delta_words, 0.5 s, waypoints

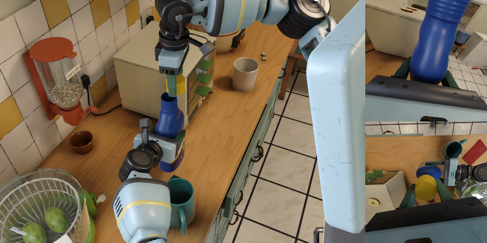R -22 549 682, 0 100 -1, -23 -1 -97, 48. L -40 716 677, 37 31 88, 92 -1 -38, 64. Camera 1784, 0 71 71, 100 1 0

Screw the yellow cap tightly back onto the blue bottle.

R left 19 up 6 near 5 ccw 5 close 5 L up 1 tipaway 0 close 3
